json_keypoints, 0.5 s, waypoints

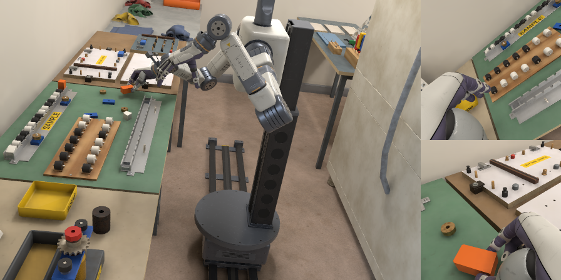R 594 -63 31, 51 37 -77, 59 -81 0, 15, tips 15 23 124, 15 63 125, 7 44 70, -10 40 61, -21 40 56. L 352 516 311, 0 0 -100, -100 0 0, 96, tips 15 12 123, 21 -106 124, 4 -106 125, -13 -107 122, -28 -104 102. Base. Camera 305 1784 813, -5 -88 -48, -99 -1 12
{"right": {"points": [532.9, -107.3, 123.8, 584.0, -48.7, 30.7, 604.6, -77.0, 30.9], "thumb": [14.8, 23.2, 124.3], "index": [15.2, 62.8, 125.5], "middle": [6.5, 43.6, 69.6], "ring": [-9.9, 40.4, 61.4], "little": [-20.7, 39.7, 55.7]}, "left": {"points": [352.2, 516.2, 431.2, 294.2, 516.2, 311.2, 410.2, 516.1, 311.2], "thumb": [15.0, 12.0, 123.1], "index": [21.1, -105.6, 124.2], "middle": [4.0, -106.2, 125.3], "ring": [-12.6, -106.9, 121.5], "little": [-28.2, -104.4, 102.2]}, "base": [0.0, 0.0, 0.000]}

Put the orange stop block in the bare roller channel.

{"right": {"points": [555.2, -84.4, 174.4, 564.3, -44.0, 61.4, 583.2, -50.7, 62.3], "thumb": [16.1, 39.0, 120.6], "index": [17.6, 48.7, 120.8], "middle": [6.6, 43.7, 64.4], "ring": [-9.8, 41.4, 57.2], "little": [-20.8, 39.9, 52.9]}}
